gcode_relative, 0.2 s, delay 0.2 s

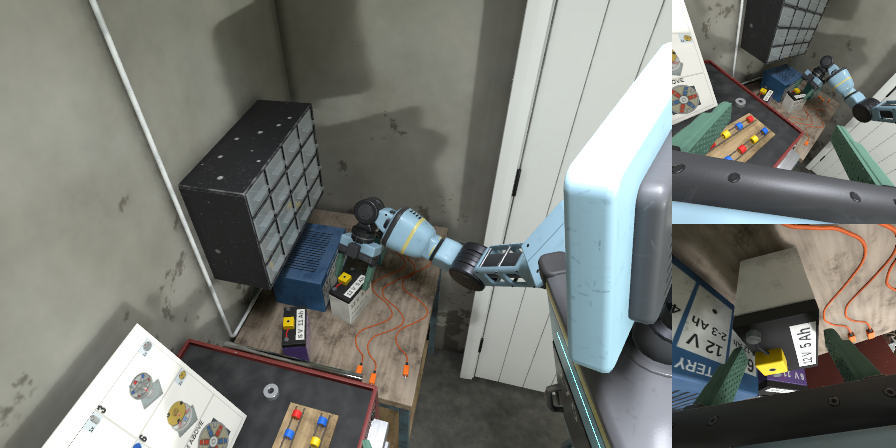R 481 -526 110, 28 43 -86, -84 54 0, 85. L 481 86 414, 23 -93 -28, -96 -27 12, 110. Base. Camera 397 331 1077, 10 -75 -66, -99 -5 -9

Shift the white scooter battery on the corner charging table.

T1 G91 G1 X3.5 Y5.9 Z-11.2
